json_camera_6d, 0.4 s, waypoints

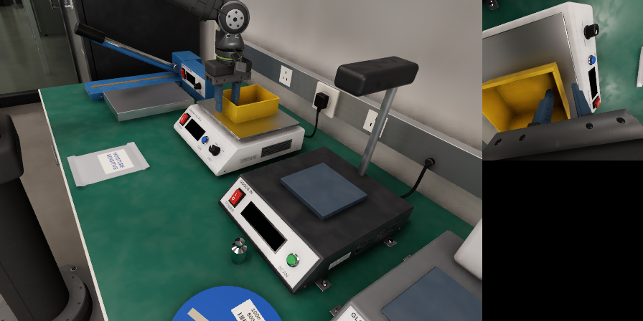R -39 -149 835, -8 81 57, -84 26 -48, 36. Camera 484, 7 -81 -57
{"arm": {"position": [-0.039, -0.149, 0.835], "rotation": [0.540, 0.518, -0.663, -0.838, 0.260, -0.479], "gripper": 0.036}}

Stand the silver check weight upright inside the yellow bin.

{"arm": {"position": [-0.033, -0.178, 0.798], "rotation": [0.540, 0.518, -0.663, -0.838, 0.260, -0.479], "gripper": 0.036}}
